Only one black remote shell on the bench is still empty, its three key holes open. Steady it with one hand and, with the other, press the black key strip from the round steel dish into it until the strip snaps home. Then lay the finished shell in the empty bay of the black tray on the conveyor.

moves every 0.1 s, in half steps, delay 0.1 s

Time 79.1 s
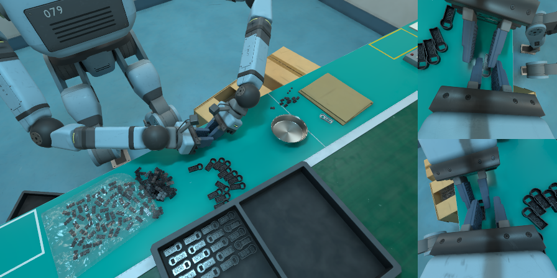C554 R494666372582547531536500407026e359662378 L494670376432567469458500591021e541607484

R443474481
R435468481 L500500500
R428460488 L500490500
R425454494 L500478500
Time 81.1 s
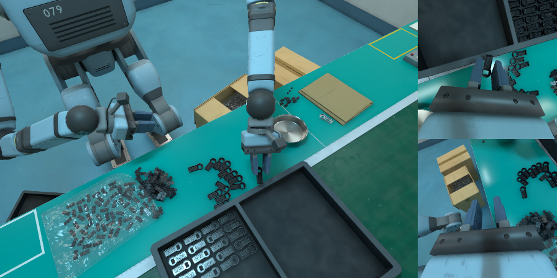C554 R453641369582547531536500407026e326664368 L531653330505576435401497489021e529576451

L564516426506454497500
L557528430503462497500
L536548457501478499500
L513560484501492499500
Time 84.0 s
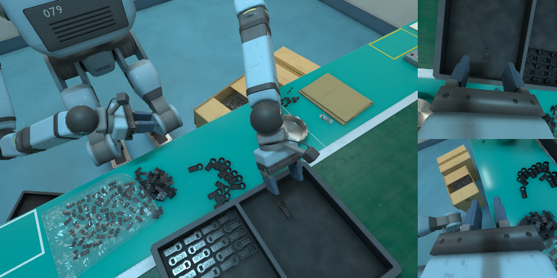C554 R453641369583547532536500407026e326664368 L542644321530577444412500453070e519576438

L464470568e543466565
L471480555e530476549
L479484538e517478534
L489492520e507486515
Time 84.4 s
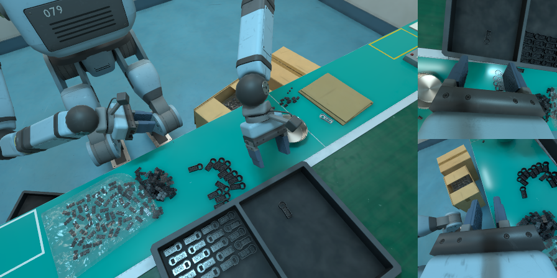C554 R453641369582547532536500407026e326664368 L535638335530577444412500453070e529566452

Le503498506
hold
hold
hold
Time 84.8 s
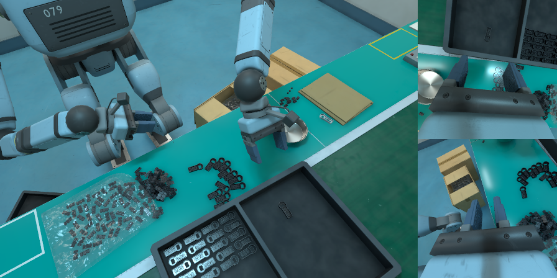C554 R453641369582547532536500407026e326664368 L534637336530578444412500453070e530565455

hold
hold
hold
hold
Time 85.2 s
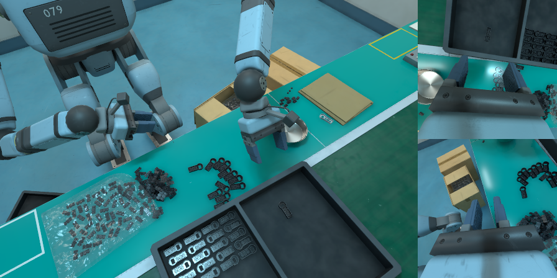C554 R453641369582547532536500407026e326664368 L534637336530578444412500453070e530565455

hold
hold
hold
hold
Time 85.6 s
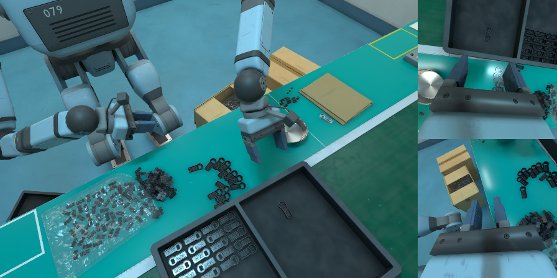C554 R453641369582547532536500407026e326664368 L534637336530578444412500453070e530565455

done
